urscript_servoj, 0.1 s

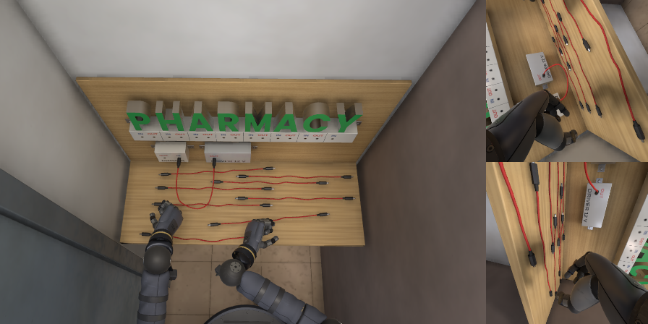R joints 13 1 -60 89 -53 -94 23, 458 -71 78, 22 -79 -58, 97 22 6, 17, tips 15 25 124, 15 69 125, 7 44 74, -10 41 66, -21 39 59. L joints -9 7 -1 118 -1 -53 -67, 503 283 126, 55 62 -57, -65 74 18, 17, tips 15 -24 125, 15 -70 126, 7 -43 74, -10 -41 66, -22 -39 59. Torso joints 853. Base. Camera 190 21 1287, 39 1 -92, 2 -100 0
servoj([0.2311, 0.0243, -1.0414, 1.5459, -0.9270, -1.6485, 0.4101]) # right
rq_move(210) # right
set_thumb([0.015, 0.025, 0.124]) # right
set_index([0.015, 0.069, 0.125]) # right
set_middle([0.007, 0.044, 0.074]) # right
set_ring([-0.010, 0.041, 0.066]) # right
set_little([-0.021, 0.039, 0.059]) # right
servoj([-0.1620, 0.1235, -0.0173, 2.0657, -0.0152, -0.9294, -1.1694]) # left
rq_move(210) # left
set_thumb([0.015, -0.024, 0.125]) # left
set_index([0.015, -0.070, 0.126]) # left
set_middle([0.007, -0.043, 0.074]) # left
set_ring([-0.010, -0.041, 0.066]) # left
set_little([-0.022, -0.039, 0.059]) # left
set_torso([0.853])
set_base([0.000, 0.000, 0.0000])

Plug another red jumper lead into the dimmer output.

servoj([0.2356, 0.0264, -1.0448, 1.5523, -0.9222, -1.6551, 0.4063]) # right
rq_move(211) # right
set_ring([-0.010, 0.041, 0.065]) # right
servoj([-0.1590, 0.1243, -0.0172, 2.0707, -0.0137, -0.9382, -1.1707]) # left
rq_move(209) # left
set_thumb([0.015, -0.024, 0.124]) # left
set_index([0.014, -0.069, 0.126]) # left
set_ring([-0.010, -0.040, 0.066]) # left
set_little([-0.021, -0.039, 0.059]) # left
set_torso([0.845])
set_base([0.000, 0.000, -0.0001])
